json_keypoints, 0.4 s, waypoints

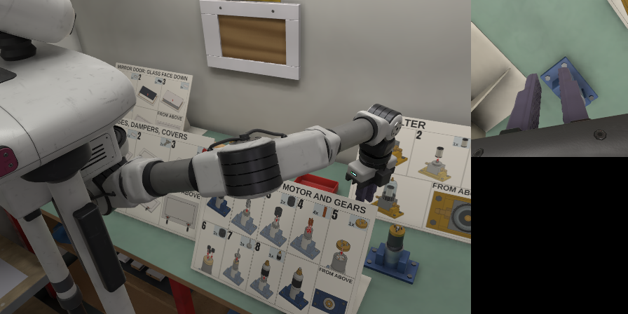R 683 -381 990, 3 9 -100, 94 -33 -1, 20. Base. Camera -69 -676 1638, 61 58 -55, 64 -76 -9
{"arm": {"points": [679.8, -392.8, 1109.8, 663.9, -374.9, 990.5, 701.9, -388.0, 990.2]}, "base": [0.0, 0.0, 0.000]}

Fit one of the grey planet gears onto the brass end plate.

{"arm": {"points": [685.5, -250.5, 1107.3, 685.7, -214.2, 991.2, 717.8, -238.4, 990.7]}, "base": [-0.1, 0.0, 0.000]}
